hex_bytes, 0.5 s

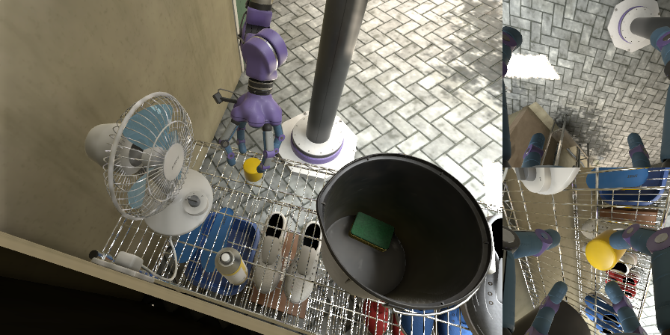R -50 665 404, -17 85 -50, 86 38 34, 91, tips 0 -57 179, 53 0 179, 0 53 179, -53 0 179. L 676 318 734, 0 100 0, -100 0 -2, 195, tips 0 110 179, 110 0 179, 0 -110 179, -110 0 179. Camera 759, -7 87 49, 100 8 0

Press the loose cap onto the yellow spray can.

87887A91180080080092D8008797FF7F180080380081280380E8008038007FF800800800800000800800800800800800800800800800800800
